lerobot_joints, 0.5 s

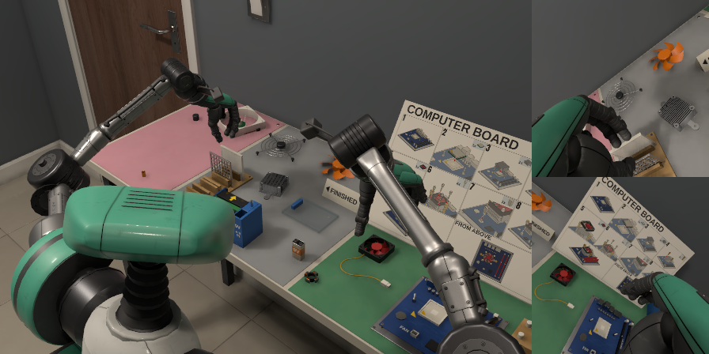R joints 141 43 -86 106 -89 93 -117, 501 -103 279, -1 0 -100, 100 0 -1, 96, tips 15 -12 123, 21 106 124, 4 106 125, -13 107 122, -28 104 102. L joints 103 69 -62 84 77 -80 16, 611 425 171, 0 -1 -100, -100 -4 0, 18, tips 15 -30 124, 24 -64 125, 6 -63 125, -10 -40 66, -21 -39 59. Torso joints 150. Base. Camera -165 -516 901, 57 59 -58, 70 -71 -3
{"right_j1.pos": 140.8, "right_j2.pos": 42.5, "right_j3.pos": -86.4, "right_j4.pos": 105.7, "right_j5.pos": -89.4, "right_j6.pos": 93.4, "right_j7.pos": -116.9, "right_grip.pos": 100, "right_thumb_x.pos": 15.0, "right_thumb_y.pos": -12.0, "right_thumb_z.pos": 123.1, "right_index_x.pos": 21.1, "right_index_y.pos": 105.6, "right_index_z.pos": 124.2, "right_middle_x.pos": 3.9, "right_middle_y.pos": 106.3, "right_middle_z.pos": 125.3, "right_ring_x.pos": -12.5, "right_ring_y.pos": 106.7, "right_ring_z.pos": 121.6, "right_little_x.pos": -28.1, "right_little_y.pos": 104.4, "right_little_z.pos": 102.2, "left_j1.pos": 102.7, "left_j2.pos": 68.7, "left_j3.pos": -62.1, "left_j4.pos": 84.3, "left_j5.pos": 76.6, "left_j6.pos": -80.1, "left_j7.pos": 15.9, "left_grip.pos": 19, "left_thumb_x.pos": 14.8, "left_thumb_y.pos": -30.1, "left_thumb_z.pos": 124.3, "left_index_x.pos": 23.9, "left_index_y.pos": -63.8, "left_index_z.pos": 125.4, "left_middle_x.pos": 5.9, "left_middle_y.pos": -63.1, "left_middle_z.pos": 125.3, "left_ring_x.pos": -9.7, "left_ring_y.pos": -40.0, "left_ring_z.pos": 65.8, "left_little_x.pos": -21.0, "left_little_y.pos": -38.6, "left_little_z.pos": 59.2, "t1.pos": 150.0, "forward.pos": 0.0, "left.pos": 0.0, "turn_left.pos": 0.0}

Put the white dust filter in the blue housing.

{"right_j1.pos": 140.8, "right_j2.pos": 42.6, "right_j3.pos": -86.3, "right_j4.pos": 105.7, "right_j5.pos": -89.3, "right_j6.pos": 93.4, "right_j7.pos": -116.9, "right_grip.pos": 100, "right_thumb_x.pos": 14.9, "right_thumb_y.pos": -12.0, "right_thumb_z.pos": 123.1, "right_index_x.pos": 21.1, "right_index_y.pos": 105.6, "right_index_z.pos": 124.2, "right_middle_x.pos": 3.9, "right_middle_y.pos": 106.3, "right_middle_z.pos": 125.3, "right_ring_x.pos": -12.6, "right_ring_y.pos": 106.7, "right_ring_z.pos": 121.6, "right_little_x.pos": -28.2, "right_little_y.pos": 104.3, "right_little_z.pos": 102.2, "left_j1.pos": 98.7, "left_j2.pos": 63.3, "left_j3.pos": -63.6, "left_j4.pos": 68.4, "left_j5.pos": 76.6, "left_j6.pos": -71.1, "left_j7.pos": 4.0, "left_grip.pos": 18, "left_thumb_x.pos": 14.8, "left_thumb_y.pos": -30.3, "left_thumb_z.pos": 124.3, "left_index_x.pos": 23.9, "left_index_y.pos": -62.8, "left_index_z.pos": 125.4, "left_middle_x.pos": 5.9, "left_middle_y.pos": -63.0, "left_middle_z.pos": 125.3, "left_ring_x.pos": -9.8, "left_ring_y.pos": -40.1, "left_ring_z.pos": 65.4, "left_little_x.pos": -20.9, "left_little_y.pos": -38.9, "left_little_z.pos": 58.4, "t1.pos": 150.0, "forward.pos": -0.2, "left.pos": -0.1, "turn_left.pos": 0.0}
